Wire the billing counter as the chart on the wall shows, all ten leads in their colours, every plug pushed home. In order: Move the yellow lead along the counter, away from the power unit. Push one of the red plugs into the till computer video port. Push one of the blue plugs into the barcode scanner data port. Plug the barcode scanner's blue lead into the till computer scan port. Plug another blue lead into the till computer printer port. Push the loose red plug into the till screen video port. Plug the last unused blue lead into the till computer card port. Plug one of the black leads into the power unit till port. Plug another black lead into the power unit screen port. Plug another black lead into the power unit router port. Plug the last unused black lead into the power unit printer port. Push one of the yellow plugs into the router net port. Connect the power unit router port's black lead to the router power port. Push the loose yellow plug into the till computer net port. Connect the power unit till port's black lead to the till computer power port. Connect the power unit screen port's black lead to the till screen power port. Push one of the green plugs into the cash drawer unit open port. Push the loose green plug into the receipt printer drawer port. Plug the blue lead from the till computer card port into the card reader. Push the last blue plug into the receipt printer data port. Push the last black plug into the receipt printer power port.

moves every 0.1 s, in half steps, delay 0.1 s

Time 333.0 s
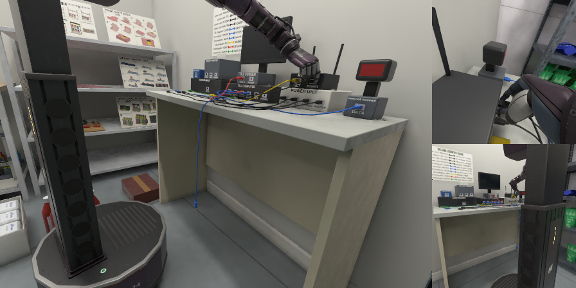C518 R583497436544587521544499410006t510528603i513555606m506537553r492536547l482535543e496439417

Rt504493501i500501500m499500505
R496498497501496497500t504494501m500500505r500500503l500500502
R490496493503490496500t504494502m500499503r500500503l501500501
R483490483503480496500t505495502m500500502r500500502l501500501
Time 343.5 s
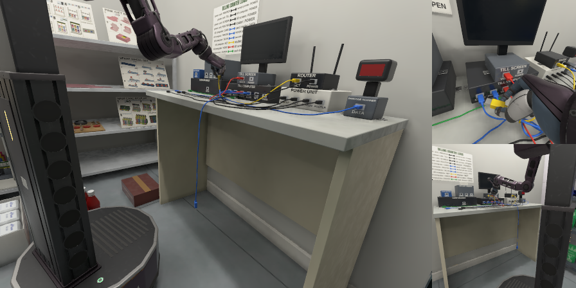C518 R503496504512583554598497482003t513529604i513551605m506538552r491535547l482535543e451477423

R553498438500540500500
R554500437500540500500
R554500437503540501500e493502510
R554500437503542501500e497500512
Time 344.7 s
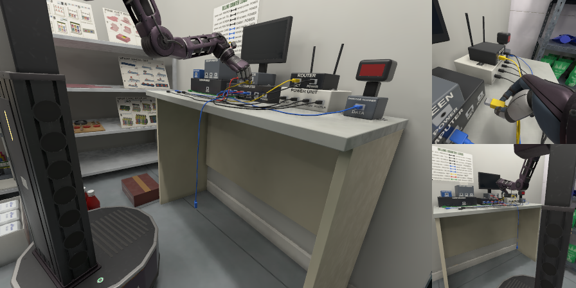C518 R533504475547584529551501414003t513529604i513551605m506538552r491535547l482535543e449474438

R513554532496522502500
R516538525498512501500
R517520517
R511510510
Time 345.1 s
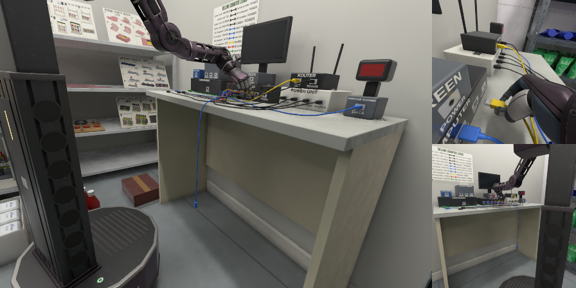C518 R536513480549584523542500409003t513529604i513551605m506538552r491535547l482535543e453469447

R504502505500500500500
hold
R498498501
R498498501
hold
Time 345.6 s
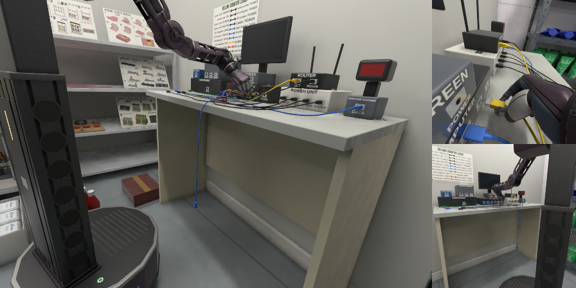C518 R538513481548585523542500409003t513529604i513551605m506538552r491535547l482535543e455467449

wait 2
R501498502497486499500
R506498504495476498500
R509498505495478498500
R509498505
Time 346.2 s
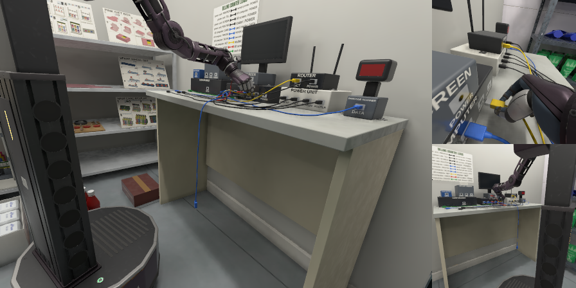C518 R538513482547585525549499413003t513529604i513551605m506538552r491535547l482535543e455468447

R507498506499498498500
R506498508502504499500t499515495r500501500
R503500507502506499500
R503498505500508500500
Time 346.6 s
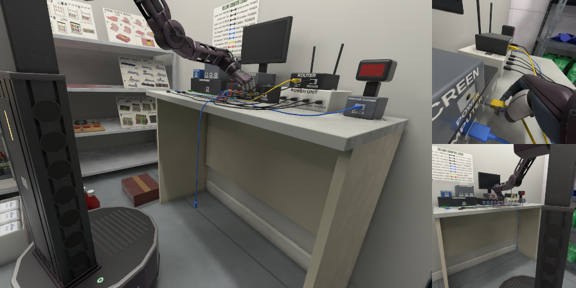C518 R540513483547585526552498414003t513529604i513551605m506538552r491536547l482535543e457466448

R502498504
R502498504500504500500
hold
hold
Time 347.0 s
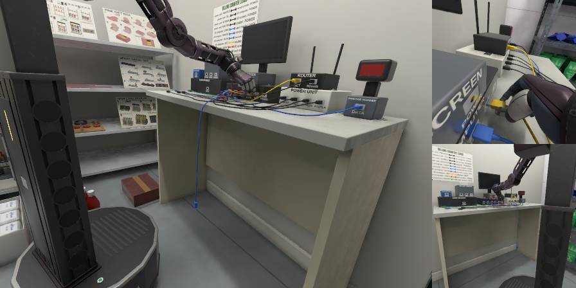C518 R540513483547585524549497413003t511529604i513551605m506538552r491536547l482535543e458465449

hold
R502500504
R503500505t503514495
R504500505
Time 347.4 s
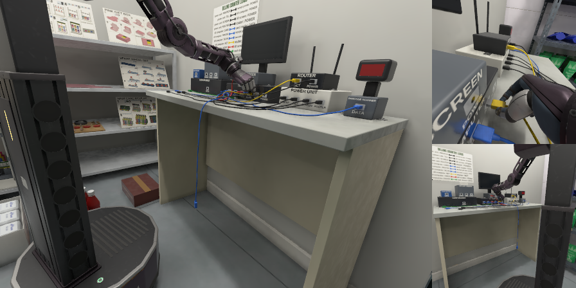C518 R541513483547585524548498412003t511529604i513551605m506538552r491536547l482535543e458464450

R504500505
hold
hold
R502498504
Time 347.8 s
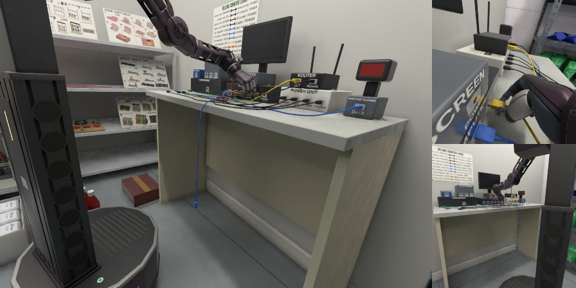C518 R541513484547585524548498413003t512529604i513551605m506538552r491536547l482535543e459464450

hold
hold
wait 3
Rt502510497i502489497
Rt500503499i500497499
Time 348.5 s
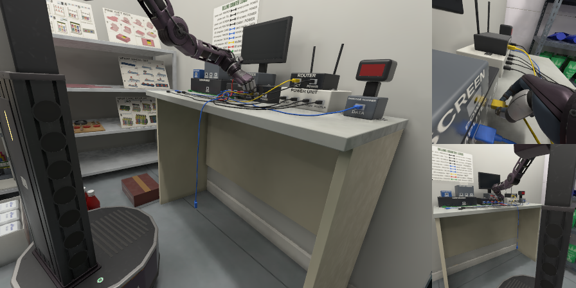C518 R541513484547585524548498413003t512529604i513551605m506538552r491536547l482535543e459464450

Rt500499500i500501500
Rt500496500i500503500
Rt501494500i500505500
Rt502494500i500505500m500501503r500500501l501498502
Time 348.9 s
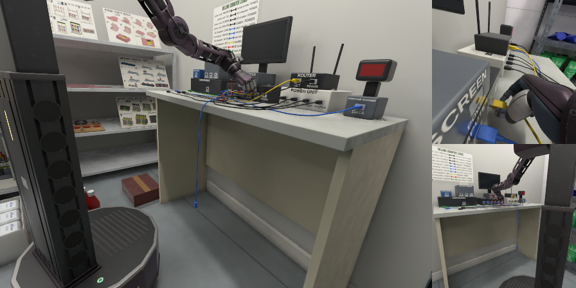C518 R542513484547585524548498413009t511525604i513554606m506538552r491536547l482535543e459463450

Rt501496500i500503500m500499504r500498505l500499504
Rm500498507r500499504
R495498498m500498506r500498504l500500503
R488502493r500499504l500500503
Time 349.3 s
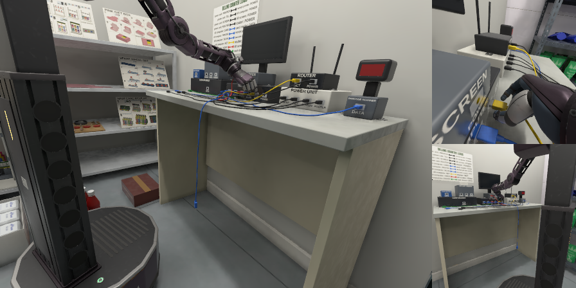C518 R542513484548585524548498413013t512521604i513557606m506537558r491535551l482534546e459463450

R483504488503500501500m500500503r500499504
R482504486r500500502
R485502487503500501500r500500501l501500501
R489500492501500502500r500500501
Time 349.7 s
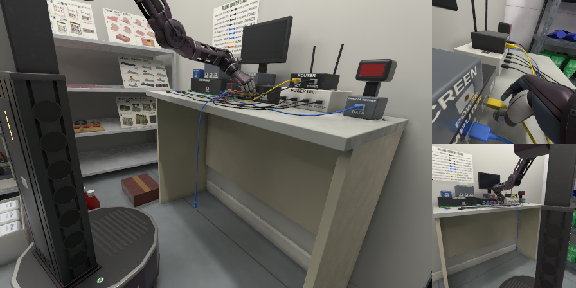C518 R539514482547585525549499413013t512521604i513557606m506536562r492534555l482533549e457466448

hold
Rl500500501
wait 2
Rt500506501i500494500
Rt500510501
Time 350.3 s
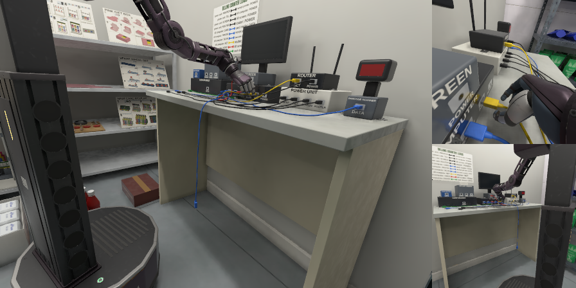C518 R538514482546585525548500413012t512522604i513557606m506536562r492533556l482533550e455467447

R500498500t500505500i500494500
Rt500504499i500495499
Rt502510496i502490496r500500499l500500499
Rt503520492i504481492m500500498r500500497l500500498
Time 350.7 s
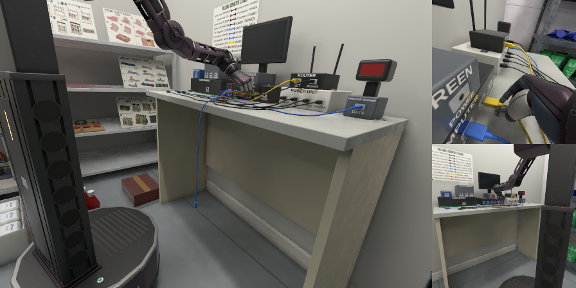C518 R538514482546585525549500413003t512527605i513550605m506536562r492533556l482533550e456467447

Rt504529485i505474485m500500497l501500498
Rl501500498
Rt505528484i500474483m500500497r500500498l501501498
R502498508t507526484i504474482m500500497r500500498
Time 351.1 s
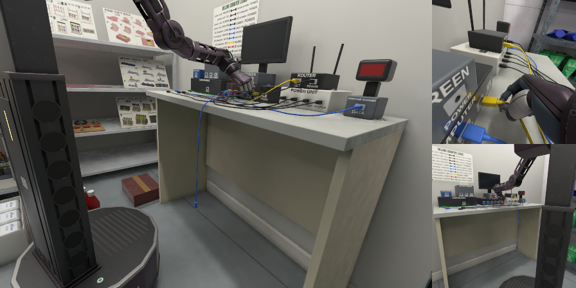C518 R539514481546585525548500412000t508542598i516538600m506536559r492533553l482534547e456467447

R502496508t509522486r500500498l500500498
R504494509t504486507i498513506m500500505r500500504l500499503
R506496508t504493505i498508505m500500504r500500503l500499503
R508496512t506502501i500500501m500500501r500501500l500500501
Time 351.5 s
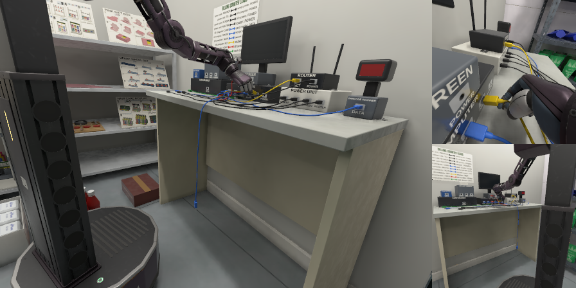C518 R539514482546585525548500412000t508544599i516536600m506536559r492533553l482533548e456467448

R510498513t507507497i501493496m500500497r500500497l500500498
R510498513t507505498i501495497l501500498
R511498515t504487505i497513505m499500505r500500502l500500501
R513498518i496516506m499500507r500500502l500500502
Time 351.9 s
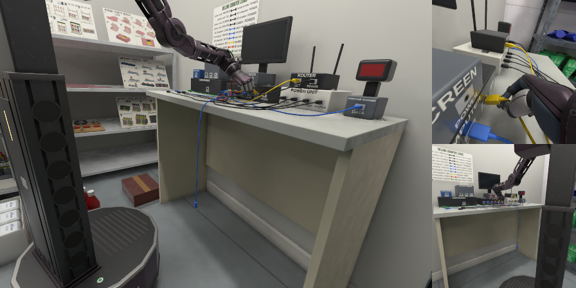C518 R539514483546585525548500412000t508544599i516537601m505536557r492533552l482533547e458465449

R515498517t505486505i496517506m499500508
R513502514i496516504m500501505r500500502l500500501
Rt504495502i497511502l500500501
Ri498506501
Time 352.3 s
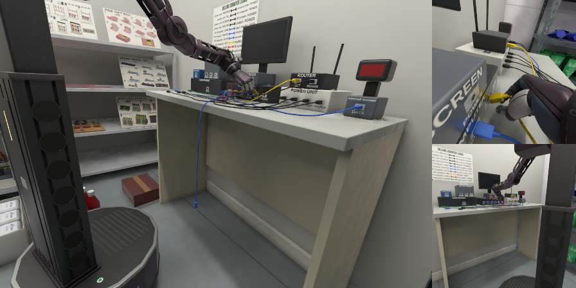C518 R540514484546585525548500412002t512531604i512554607m505537564r492533554l482533549e459464450

Ri499500500
Ri501494499
Ri501492498
Ri501492498
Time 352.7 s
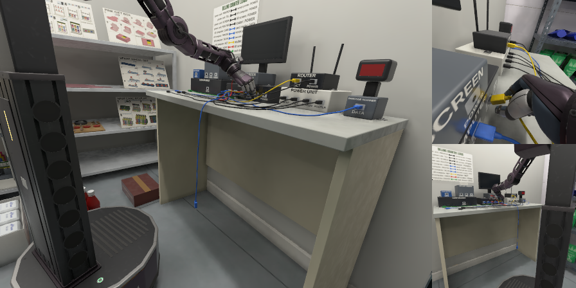C518 R541514484547585525548500412002t513531605i513553607m505537564r492533555l482533550e459463450

R504500509i501493499m500499501
Ri501494499m500499500
Ri501494499m500499500
Ri501494498
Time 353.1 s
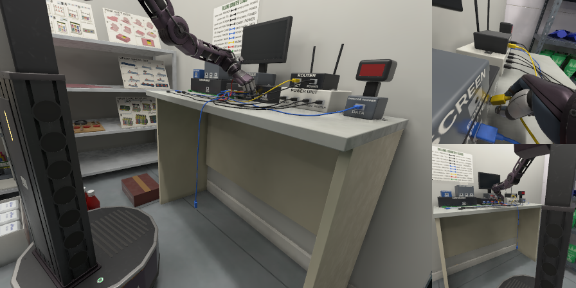C518 R541514484547585525548500412000t513531605i513550606m505536562r492533555l482533550e459463451

R503502505500500500500t500492500i500503499
R502500504t500491500i500506498
R501500502i500508499
R497500499m500500502
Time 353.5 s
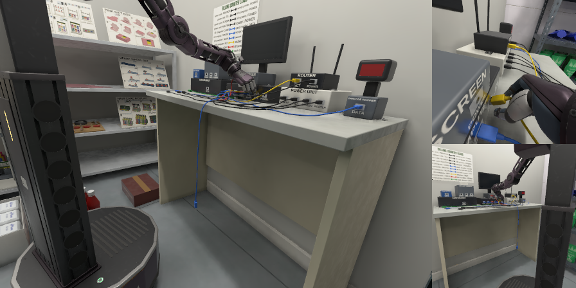C518 R541514484547585525548500412008t513524605i513552604m505536562r492533555l482533550e459463451

Ri499503501
Ri499501501
R498500501
R490500493
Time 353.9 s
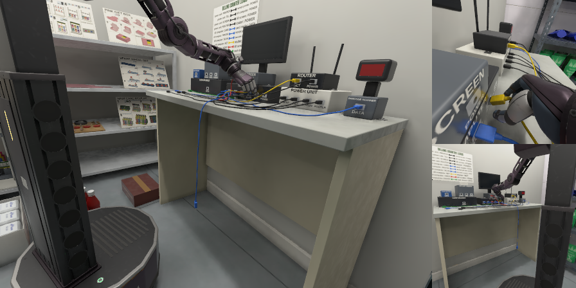C518 R541514484547585525548500412012t513522605i513557605m505536563r492533555l482533550e459464450

R482502486
R482502484
R485500487m500501499
R489500492
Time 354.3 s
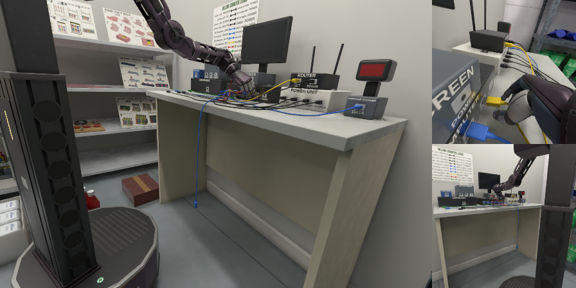C518 R538514482546585525548500412012t513522605i513557605m505536564r492533555l482533550e456467448

hold
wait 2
R499498498t500506500i500495500
R501496497
R502496499t500506500i501494500
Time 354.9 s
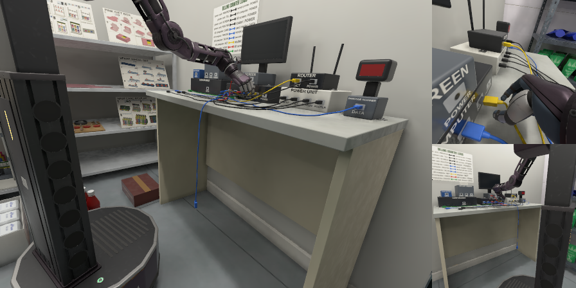C518 R538514481546585525548500412012t513522605i513557606m505537562r492533555l482533550e455468447

R502496504t500505500i501494500
R502498508t500506498i501494498
R502498508t502518493i503482493m500500498r500501498l501500499
R505498511t502518492i503482492m500500497r500500497l501500498
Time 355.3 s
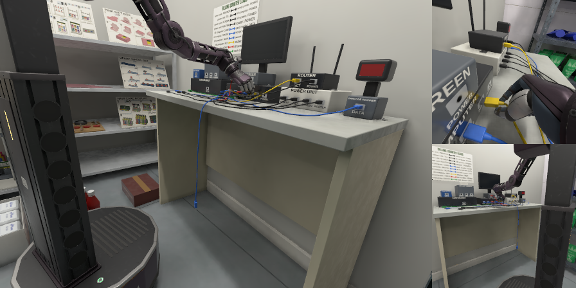C518 R538514481546585525548500412002t512529605i513550606m505537562r492533555l482533550e455467447

R510498513t503519492i504480491
R512498516t504525487i505474485m500500497r500500498l500500498
R515496517t506528485i507470482r500500498l500500498
R516496521t506523487i506473484m500500497r500500498
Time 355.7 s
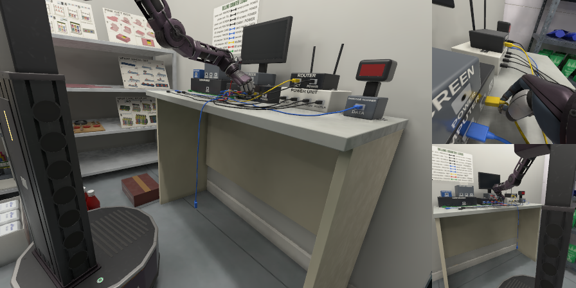C518 R539514482546585524547500412000t510539601i514546604m505537559r492534552l482533547e458465449

R518496525t507521488r500500498l500500498
R518494525t507520489i506475486m500500497r500500498
R518492525t507518490i505476487r500500498l500501498
Rt507516492i505478489m500500498r500501498
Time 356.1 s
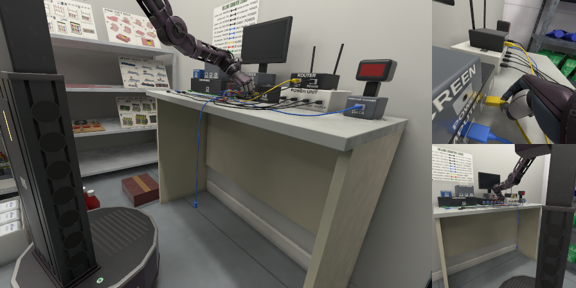C518 R539515482546586524547499412000t509540601i514546604m506537556r492534550l482533545e459464450

Rt506514493i504479490m500500498l500501498
Rt506512494i504480491m500500498
Rt506511495i504481492r499501499l500501499
Rt506510496i503482493
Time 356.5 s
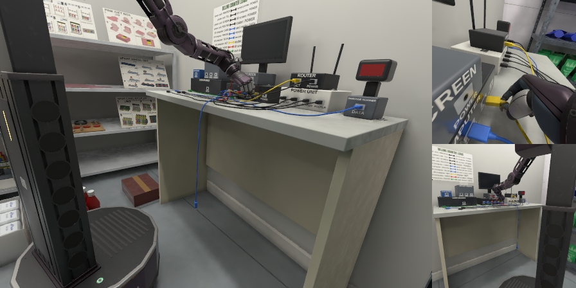C518 R539515482546586523546499411000t509539601i514547604m506537554r492534548l482534543e459463451

Rt506509497i503483493
Rt506508497i503484494r500501499
R516494519t505506498i502486495r500501500
R511494515501498497500t504497501i500495498m500500503r500500501l500500502
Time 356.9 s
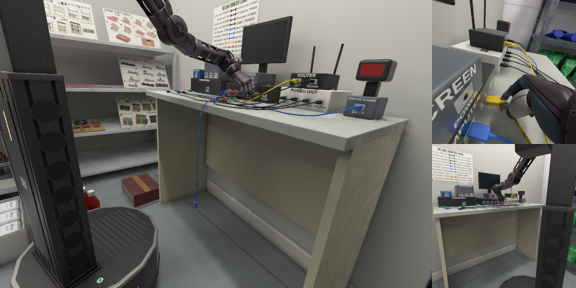C518 R539515482546586523546499411000t509539602i515548605m506537553r491535547l482535543e459463451

R503496507t504486503i500505500m500499504r500498506l501497504
R500498504500500500500t504483503i499509501m500499508r500498507l501498506
R498498501t504482503i499510501
Rt503488501i500508500r500500503l500500503
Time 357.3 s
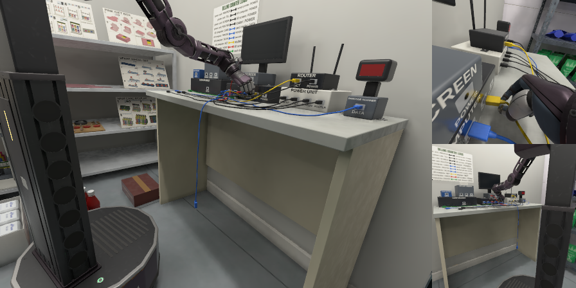C518 R539515483546586524546500411005t512527604i513553605m506536559r491534553l482533548e457465450

R498498496t501496500i500507500r500500502
R493498494501498497500t500501500i500502500m500500501l500500501
R488496493501496497500i500499500
R488496493i500497500
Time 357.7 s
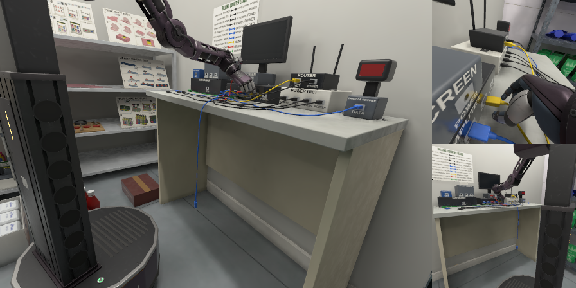C518 R539515482546586524547500412015t513520605i513560605m506536562r491534555l482533550e457466449

R490496493502498499500
hold
hold
hold
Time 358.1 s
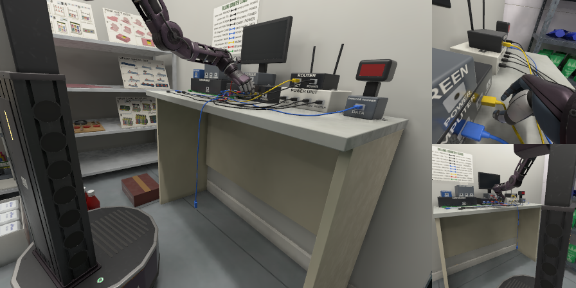C518 R538514481546585525548500412012t513522605i513557605m506536562r491534556l482533550e454468447

R500498500t500506500i500495500
R502496499
R503496501t500506500i500495500
R502496504t499505500i500495500
R501498506i500495500
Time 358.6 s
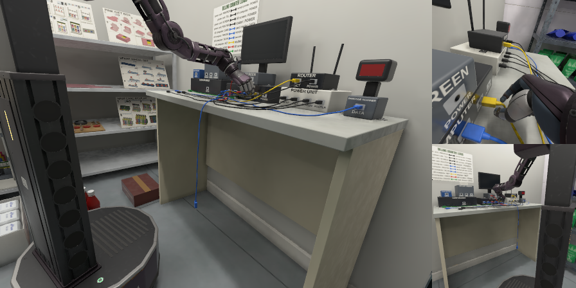C518 R538514481546585525548500412005t513527605i513553605m506536562r491534556l482533550e455468447

R502498508t501511497i502490497m500500499r500500499
R504498509t503521492i504481492m500500497r500500497l500500498
R510498511t502515495i502487495l501500498
R513496514i502488495m500500497
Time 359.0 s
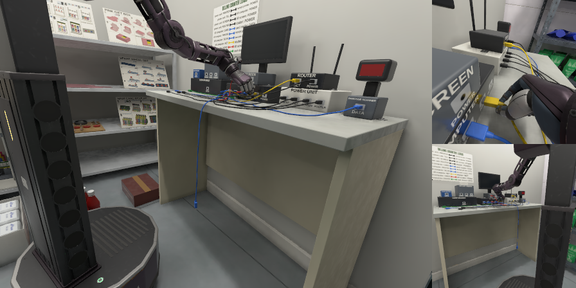C518 R539514482546585525548500412000t511533604i514548605m506536561r491534555l482533550e456467448

R515496517m500500497r500500498l501500498
R518498520t504509497i502488496r500500498
R520498524t504507497i501488496m500500497r500500498l500500498
R519496522i502489497r500500498l500500498
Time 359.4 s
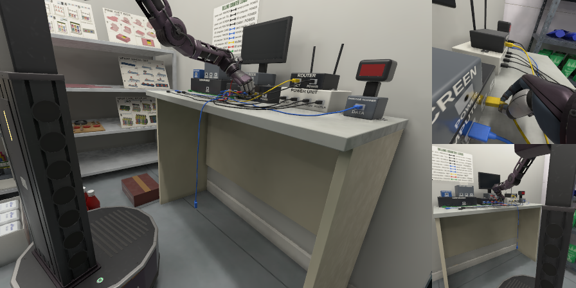C518 R540514483546585525547500412000t509536603i513550605m506536557r492534552l483533547e459463451

R515494517t505505499i502489497m500500497r500500498
Rt505504499i502490497r500500498l500500498
Rr500501498
Rt505502499i502491497m500501499l500501499
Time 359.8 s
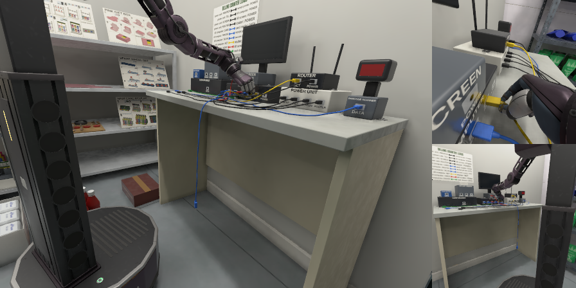C518 R540514483546586524547500412000t509536603i513551606m506536554r492533549l482533545e459463451

Rt504501500i501493498m500501500
Rt504500500m500501501r500501501l500501501
Rt505504499i502490497
Rt505507498i502487496r500501500l500501500
R512496512501496497500t505505499i502488497l501500500
R505494506501494497500t504497500i501495498m499500502r500500502l500500501
R494484496501488497500t504489502i500503500m499499506r500500503l501498503
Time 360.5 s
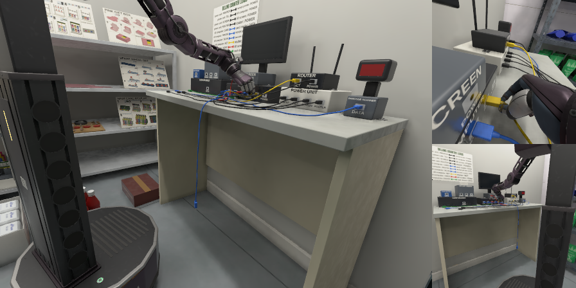C518 R540514483546586525548500412000t509536603i513550606m506537555r492535549l482534545e459464450

R482464484501480497500t504487502i500506500m500499504r500499503l500499502
R464442479501474497500t503487501i500506500m500500502
R442426481500472500500t501493500m500500502r500500502l500500501
R430416491500472500500t500498500m500500503r500500502e448540454
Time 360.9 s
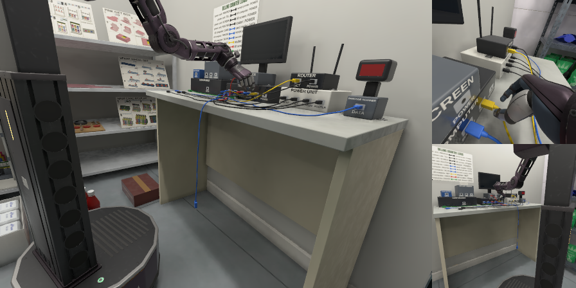C518 R536507481543585531559500419011t513523605i513556605m505537559r492534552l482533547e452471444

R422412499500472500500l500500501e439528478
R429422504500476500500r500500502l500500501e429518509
R444438502500482500500l500500501e433506527
R463462502499490498500l500500501e456502523
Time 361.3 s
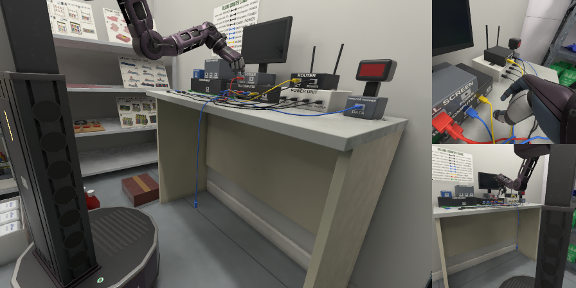C518 R521490481536585539573500431012t513522605i513557605m505536562r492534555l482533548e437477441

R482482500r500499501l500500501e478500510
R496496500500498500500i500499500l500500501
hold
R498498501500500500500
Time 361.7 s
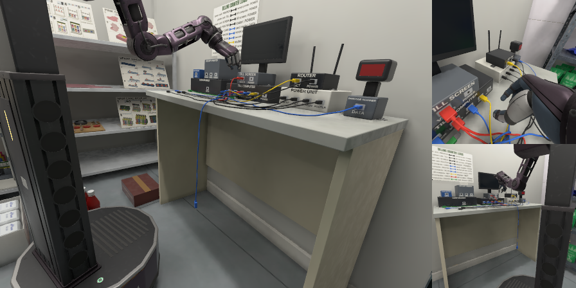C518 R519488481535585539574500433012t513522605i513556605m505537562r492534556l482533549e434477442

hold
B499499504
B497498511
B494497518
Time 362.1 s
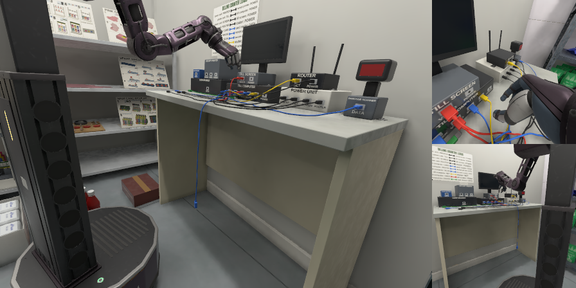C518 R518488482535585539575500433011t513522605i513556605m505537562r492533556l482533550e434477442

B491495525
B489493532
B487492540
B484491546
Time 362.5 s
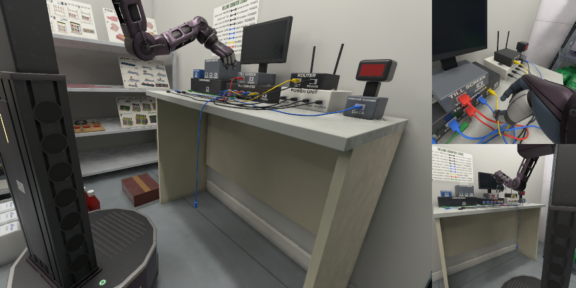C518 R512488489531585543581500441011t513522605i513556605m505537562r492533556l482533550e432477442

B482489553
B481488558
B479487564
B477486568
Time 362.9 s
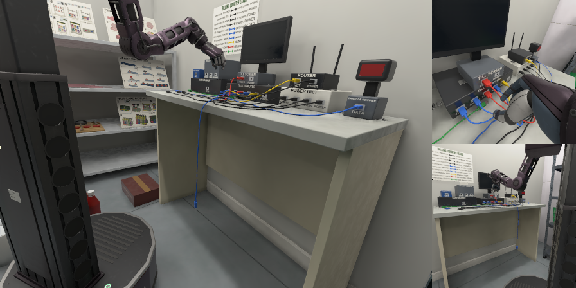C518 R498488501523585547590500456011t513522605i513556605m505537562r492533556l482533550e427477441

R497500499 B476485573
B475484576
B474483579
B474483581
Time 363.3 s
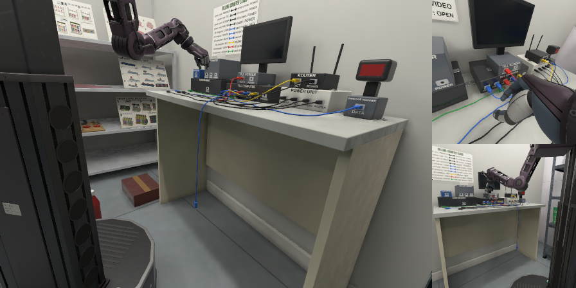C518 R477488513512585551597500477011t513522605i513556605m505537562r492533556l482533550e422477439

B473482584
B473482584
B472482585
B472482584
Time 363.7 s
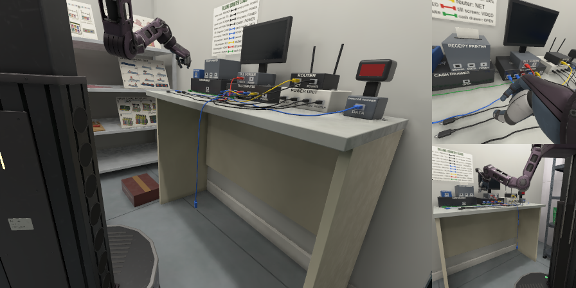C518 R452488521499585553600500503011t513522605i513556605m505537562r492533556l482533550e417477435

B473482582
B473483582
B474484579
B475484576
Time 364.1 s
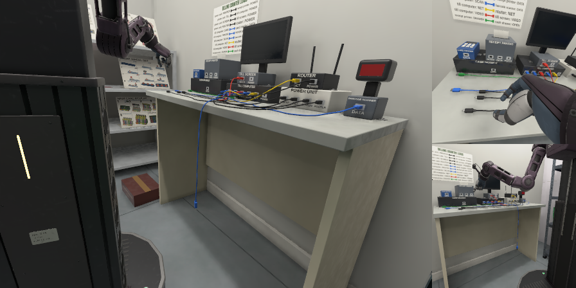C518 R426488522486585551596500527011t513522605i513556605m505537562r492533556l482533550e414477430

B476484573
B478486568
B479487563
B481488558
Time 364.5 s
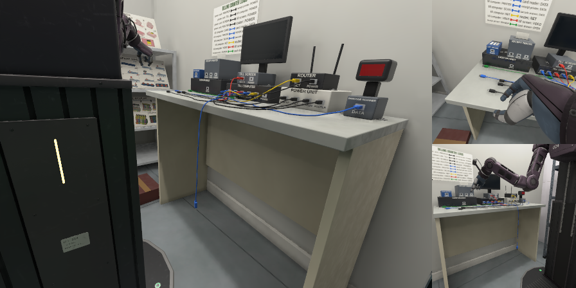C518 R405488518476585547589500546011t513522605i513556605m505537562r492533556l482533550e411477425

B483490552
B485491545
B487492539
B489493533
